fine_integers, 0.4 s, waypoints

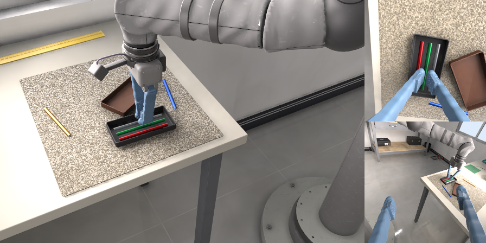R 361 -232 282, 28 86 -41, 93 -13 36, 124. L 699 129 34, 0 0 -100, 37 -93 0, 5. Camera 680 753 612, -7 -72 -69, -100 8 3
36105,-23231,28224,-15703,-17094,-13600,12400,69928,12910,3410,30853,5847,59,464

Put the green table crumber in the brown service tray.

36108,-23227,28225,-15702,-17095,-13600,12400,69921,12905,996,30850,5840,57,732
